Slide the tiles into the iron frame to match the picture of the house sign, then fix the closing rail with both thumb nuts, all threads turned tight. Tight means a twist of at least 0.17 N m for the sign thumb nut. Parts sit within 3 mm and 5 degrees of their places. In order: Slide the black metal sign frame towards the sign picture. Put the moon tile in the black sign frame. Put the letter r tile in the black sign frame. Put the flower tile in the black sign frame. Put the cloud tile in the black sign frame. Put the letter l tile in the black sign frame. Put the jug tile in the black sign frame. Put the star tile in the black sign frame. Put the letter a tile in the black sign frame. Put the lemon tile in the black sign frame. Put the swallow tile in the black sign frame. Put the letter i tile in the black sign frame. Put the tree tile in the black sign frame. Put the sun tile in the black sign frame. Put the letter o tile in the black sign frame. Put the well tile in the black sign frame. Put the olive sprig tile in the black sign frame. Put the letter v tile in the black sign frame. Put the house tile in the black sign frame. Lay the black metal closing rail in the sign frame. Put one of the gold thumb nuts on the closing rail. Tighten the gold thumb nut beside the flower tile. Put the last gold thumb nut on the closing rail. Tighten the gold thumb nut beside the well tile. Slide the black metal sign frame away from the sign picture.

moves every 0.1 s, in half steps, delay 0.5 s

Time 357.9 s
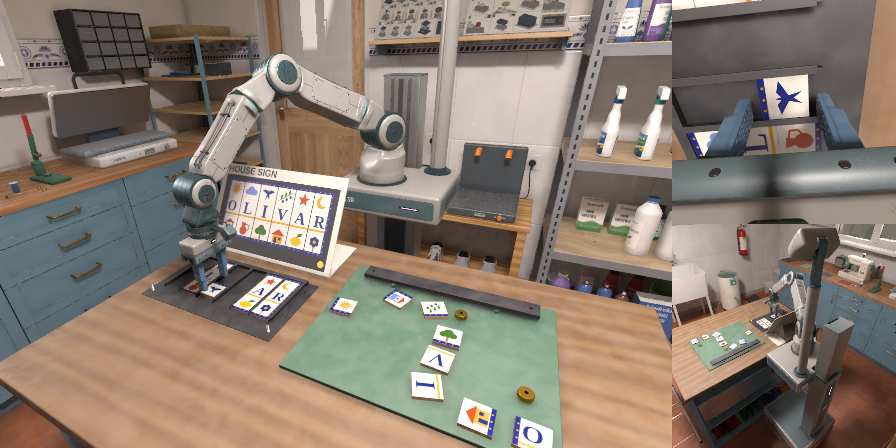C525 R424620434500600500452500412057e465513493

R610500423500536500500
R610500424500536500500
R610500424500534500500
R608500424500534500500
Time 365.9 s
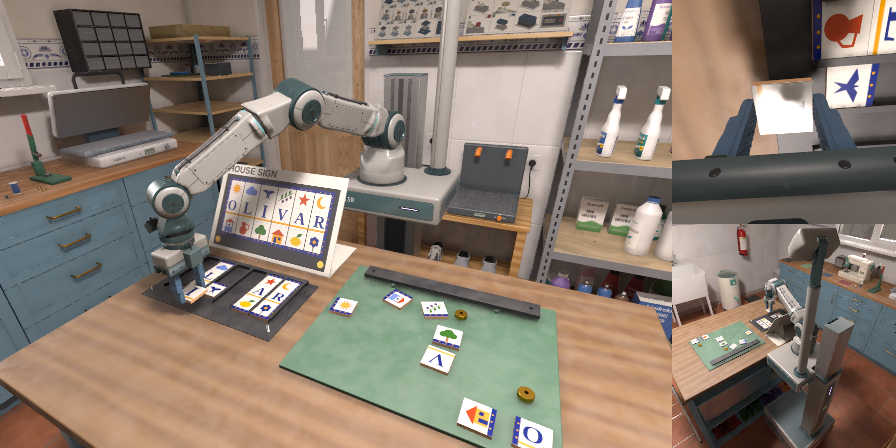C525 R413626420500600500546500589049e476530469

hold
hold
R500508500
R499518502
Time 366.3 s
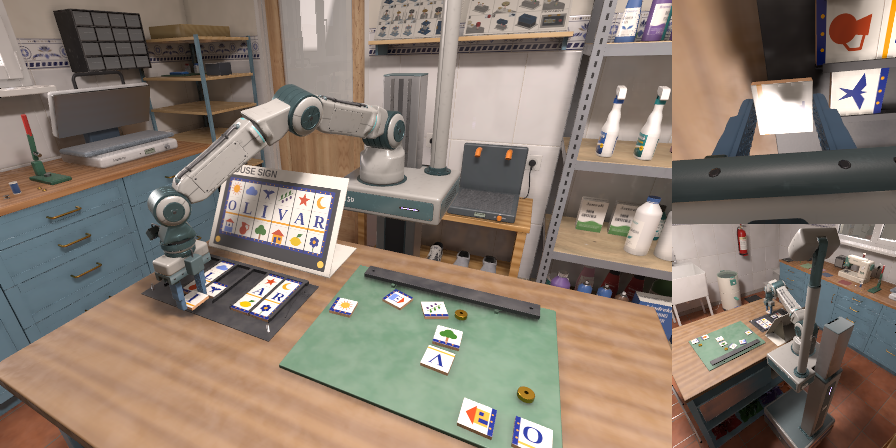C525 R413628420500600500546500589049e476532468

R499526502
R501524503
R505516509
R510504517
R516500528
R520500536
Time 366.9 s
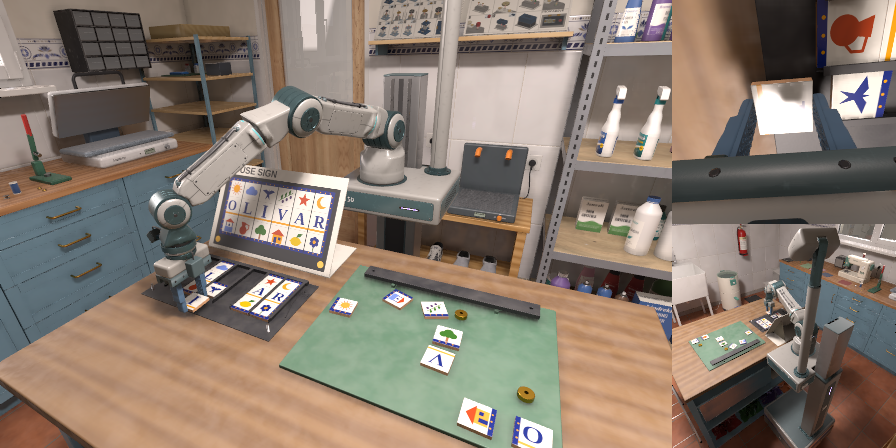C525 R413632420500600500546500589049e476534468

R526500548
R527500555
R525500549
R520500536
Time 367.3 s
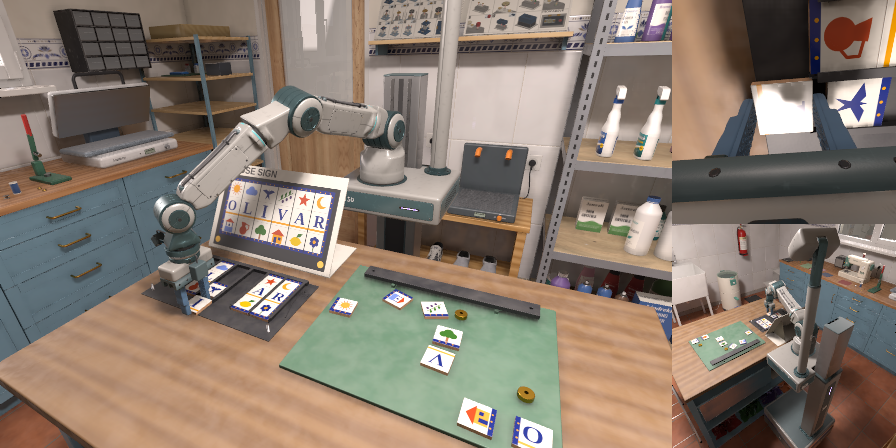C525 R415633423500600500546500589049e476531469

R511500520
hold
hold
hold
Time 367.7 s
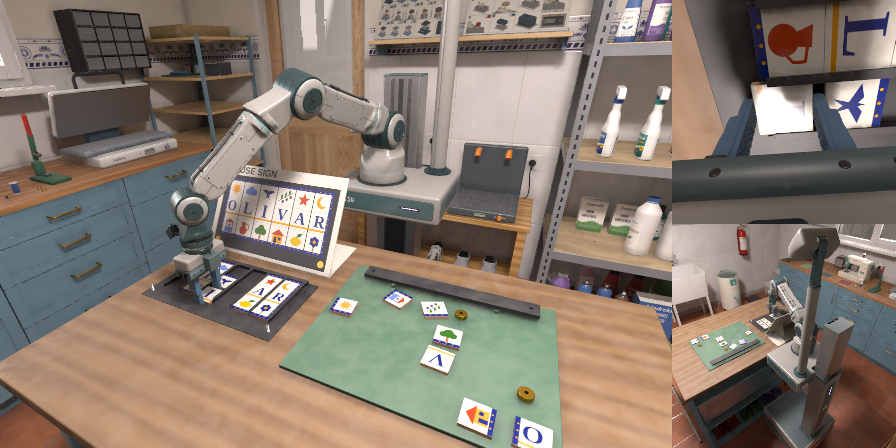C525 R420633434500600500546500589049e478521471

R500500500500500500510
R500500500500500500508
hold
R500500500
hold
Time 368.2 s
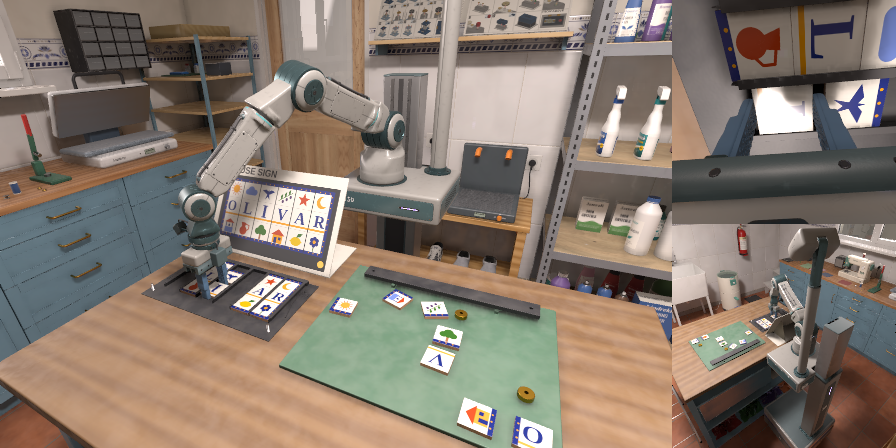C525 R421633436500600500546500589049e479519472

hold
hold
hold
R500492500
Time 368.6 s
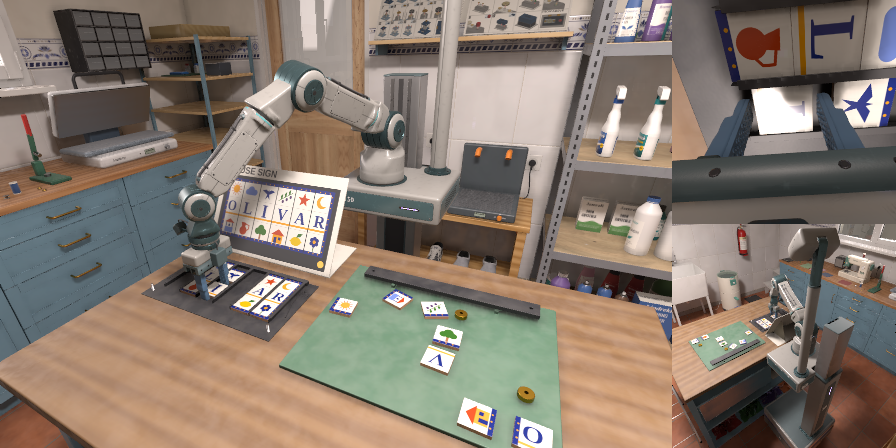C525 R421633436500600500546500589057e479519472

R500476500
R505454498
R513432495
R531432487
R555448477
R583472467
R606488458
R619498454
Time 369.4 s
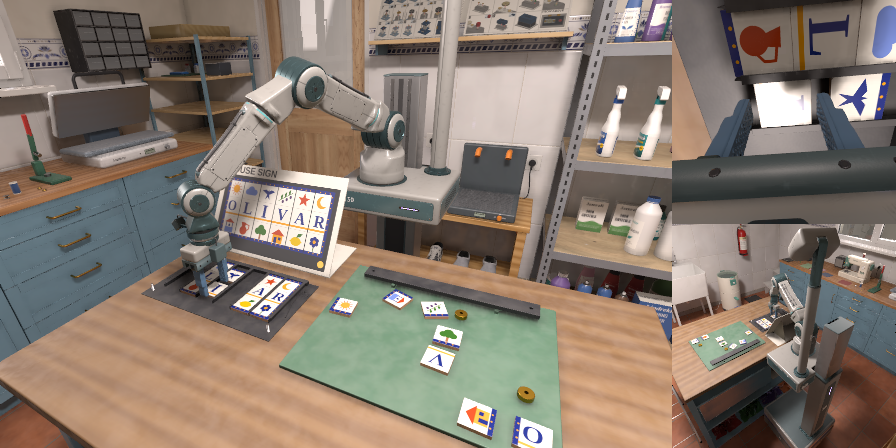C525 R422625435500600500546500589057e481514473

R624500452
R624500452
R624500452500498500500
R624500452
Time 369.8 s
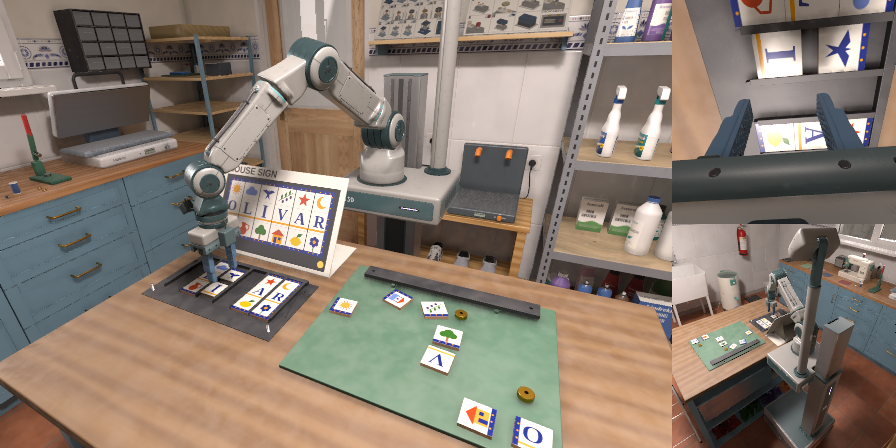C525 R437618429500600500546500589057e492505472

R622500451
R624500452
R624498452
R624500452
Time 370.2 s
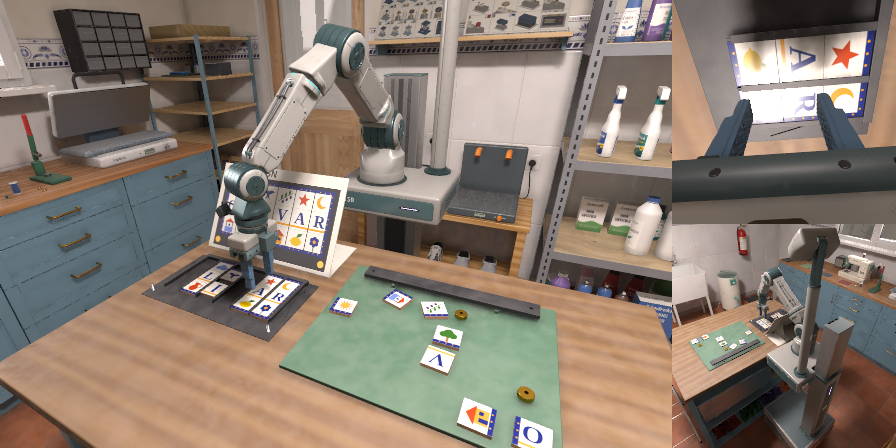C525 R459618421500600500546500589057e507501468

R624500452
R624500452501498498500
R624500452
R622500451
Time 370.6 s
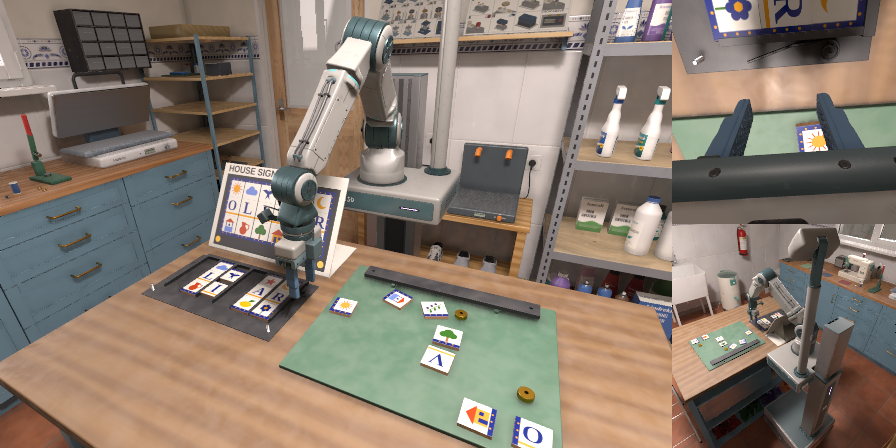C525 R487618411500600500545500589057e522499465

R622500451
R622500451
R621500453
R608506459
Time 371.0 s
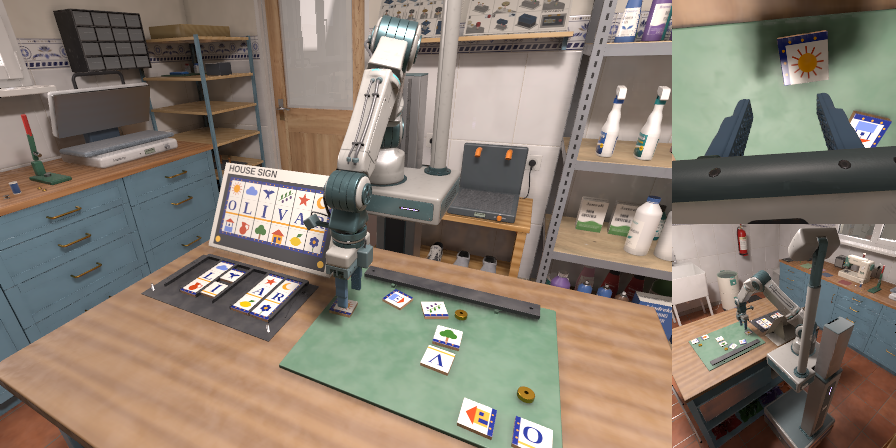C525 R509618403500600500544500590057e536501462

R586514466498498499500
R555522477
R529528488
R512526496500500500500
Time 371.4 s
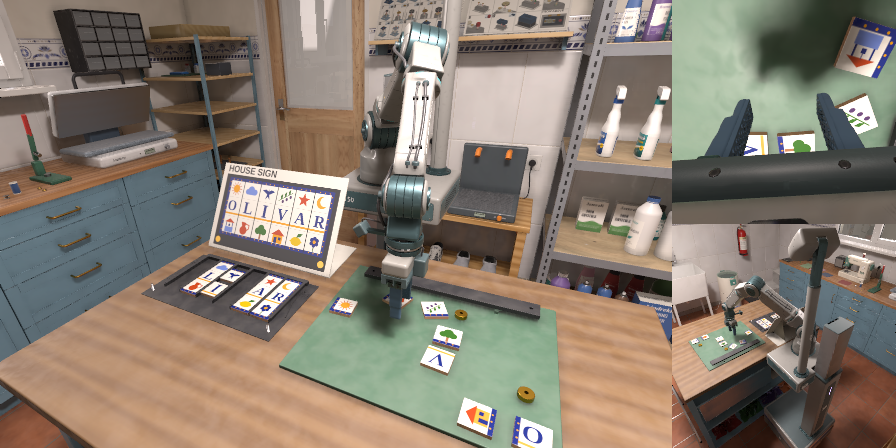C525 R536618392500600500544500590057e550505460

R503520499
R500510500
hold
hold
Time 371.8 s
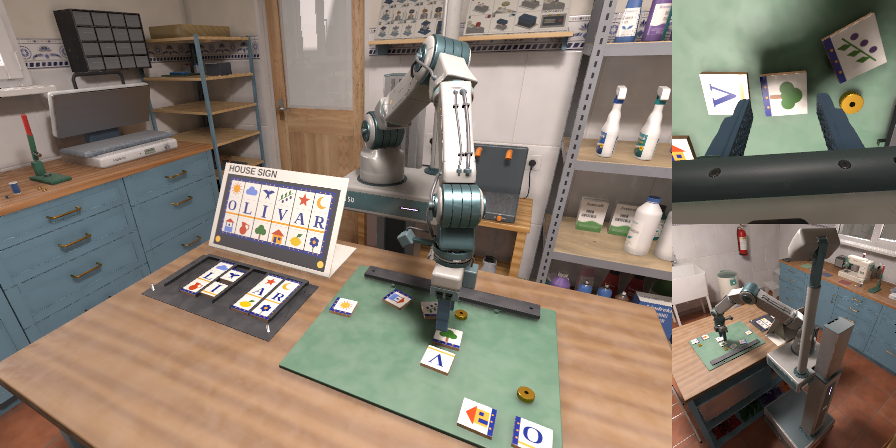C525 R550622387500600500544500590057e556511458

hold
R498508499
R497516501
R499522502
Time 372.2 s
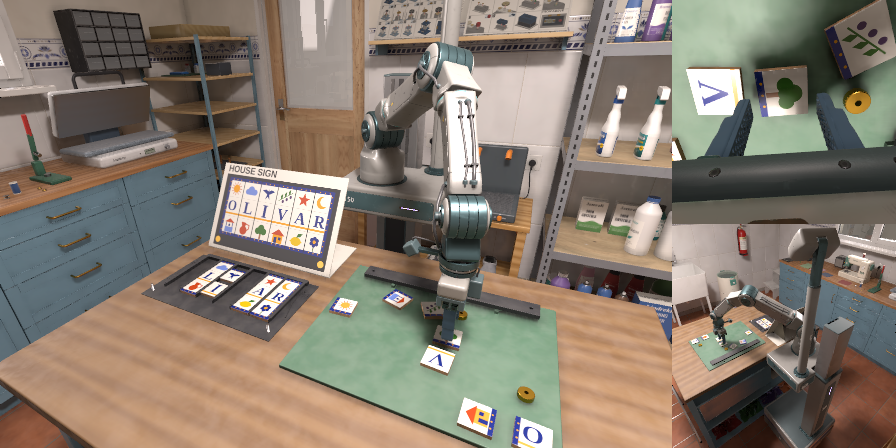C525 R550624387500600500544500590057e556513457

R499524502
R500524500
R500520500
R500512500
